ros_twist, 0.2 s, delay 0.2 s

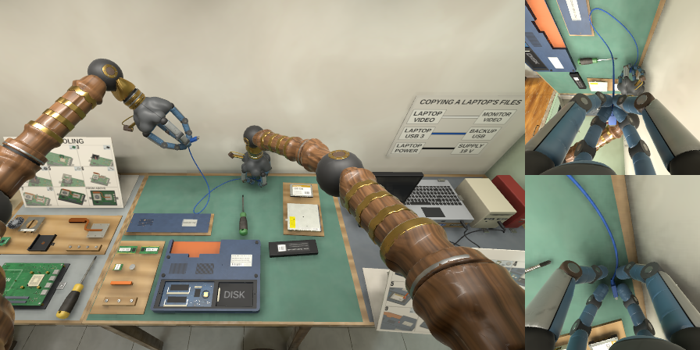R 870 28 20, 14 -2 -99, 50 -86 9, 30, tips 0 -25 178, 22 -1 177, 0 25 179, -25 0 178. L 763 268 329, 0 -57 -82, 70 59 -40, 7, tips 0 13 179, 13 0 179, 1 -14 179, -13 0 179. Base. Camera 117 3 863, 68 0 -73, 0 -100 0

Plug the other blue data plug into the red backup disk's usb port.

right_twist: {linear: {x: 0.000, y: 0.000, z: 0.000}, angular: {x: 0.00, y: 0.00, z: 0.00}}
right_gripper: {position: 0.016}
right_thumb: {thumb_x: 0.000, thumb_y: 0.018, thumb_z: 0.000}
right_index: {index_x: -0.021, index_y: 0.001, index_z: -0.001}
right_middle: {middle_x: 0.001, middle_y: -0.001, middle_z: 0.003}
right_ring: {ring_x: 0.000, ring_y: 0.000, ring_z: 0.000}
left_twist: {linear: {x: 0.000, y: 0.000, z: 0.000}, angular: {x: 0.00, y: 0.00, z: 0.00}}
left_gripper: {position: 0.000}
left_thumb: {thumb_x: 0.000, thumb_y: 0.000, thumb_z: 0.000}
left_index: {index_x: 0.000, index_y: 0.000, index_z: 0.000}
left_middle: {middle_x: 0.000, middle_y: 0.000, middle_z: 0.000}
left_ring: {ring_x: 0.000, ring_y: 0.000, ring_z: 0.000}
cmd_vel: {linear: {x: 0.000, y: 0.000}, angular: {z: 0.00}}
